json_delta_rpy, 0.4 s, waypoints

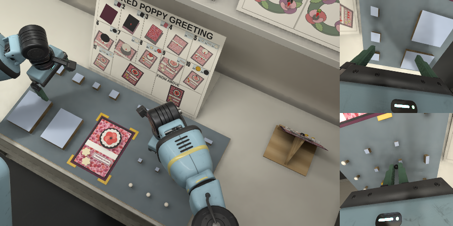R 535 -172 52, 0 0 -100, 100 0 0, 12. L 543 221 100, 0 0 -100, -100 0 0, 110. Base. Camera 211 -362 1107, 37 20 -91, 48 -88 0

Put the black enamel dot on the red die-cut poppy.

{"right": {"position": {"x": -30.9, "y": 116.5, "z": -0.6}, "grip": 0.08}, "left": {"position": {"x": -0.1, "y": 0.0, "z": 0.2}}, "base": {"forward": 0.1, "left": 0.0, "turn_left": 0.0}}
